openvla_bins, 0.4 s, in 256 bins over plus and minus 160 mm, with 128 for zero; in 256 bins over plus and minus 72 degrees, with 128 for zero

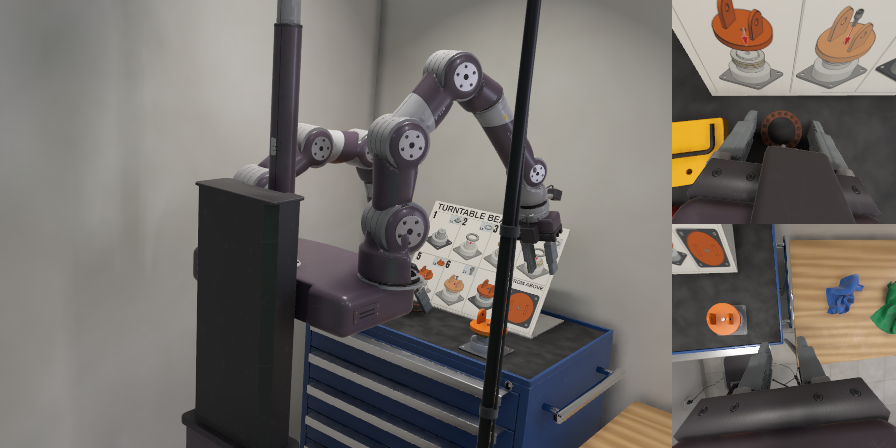R 443 91 1598, 25 90 37, 80 2 -60, 36. L 221 216 2050, 41 73 54, 60 22 -77, 74. Base. Camera 701, 6 -97 -24

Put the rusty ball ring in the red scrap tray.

128 128 128 128 128 128 98 128 128 128 128 128 128 141 128 128 128
